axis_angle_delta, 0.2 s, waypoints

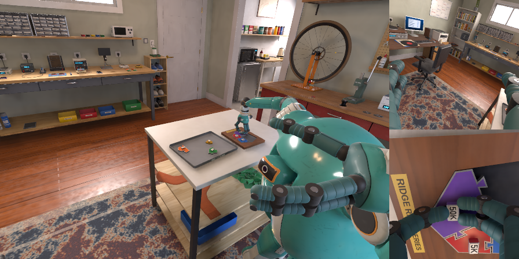R 49 -769 21, 0 1 -100, -54 84 1, 9, tips 0 -15 129, 12 12 131, -12 12 131. L 308 290 539, 90 -43 -7, -40 -88 24, 126, tips 0 75 145, 12 -74 147, -12 -74 147. Base. Camera 425 523 693, -3 -89 -45, -100 1 5

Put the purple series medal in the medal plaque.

right position: 0.0 0.0 0.2; rotation: -0.42 0.34 0.84 0.4; gripper: 1.6; thumb: 0.0 -0.4 0.0; index: 0.0 0.4 0.0; middle: 0.0 0.4 0.0
left position: -0.1 0.0 0.0; rotation: -0.23 0.14 0.96 0.2
